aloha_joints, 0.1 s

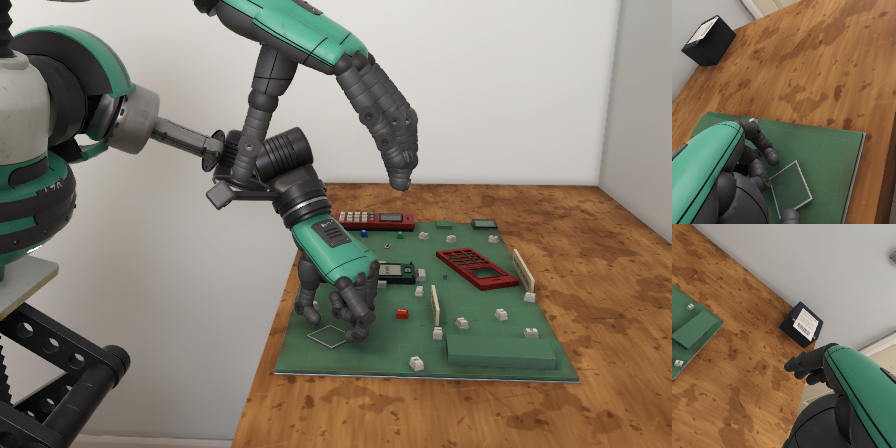R joints 6 121 34 119 102 -66 46, 496 -249 255, 0 0 -100, 100 0 0, 96, tips 15 -12 123, 21 106 124, 4 106 125, -13 107 122, -28 104 102. L joints 74 29 -68 113 47 -74 34, 490 -49 10, 0 0 -100, -74 67 0, 28, tips 16 -17 106, 16 -77 108, 6 -44 74, -10 -40 66, -22 -39 59. Torso joints 148. Base. Camera 540 -726 365, -6 95 -31, 100 7 0
[1.292, 0.498, -1.179, 1.976, 0.819, -1.300, 0.592, 0.29, 0.016, -0.017, 0.106, 0.016, -0.077, 0.108, 0.006, -0.044, 0.074, -0.010, -0.040, 0.066, -0.022, -0.039, 0.059, 0.102, 2.114, 0.590, 2.068, 1.781, -1.155, 0.807, 1.00, 0.015, -0.012, 0.123, 0.021, 0.106, 0.124, 0.004, 0.106, 0.125, -0.013, 0.107, 0.122, -0.028, 0.104, 0.102, 0.148, 0.000, 0.000, 0.000]

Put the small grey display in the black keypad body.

[1.287, 0.495, -1.186, 1.968, 0.815, -1.299, 0.589, 0.29, 0.016, -0.017, 0.106, 0.016, -0.077, 0.108, 0.006, -0.044, 0.074, -0.010, -0.040, 0.066, -0.021, -0.039, 0.060, 0.102, 2.113, 0.590, 2.068, 1.781, -1.155, 0.807, 1.00, 0.015, -0.012, 0.123, 0.021, 0.106, 0.124, 0.004, 0.106, 0.125, -0.013, 0.107, 0.122, -0.028, 0.104, 0.102, 0.148, 0.000, 0.000, 0.000]
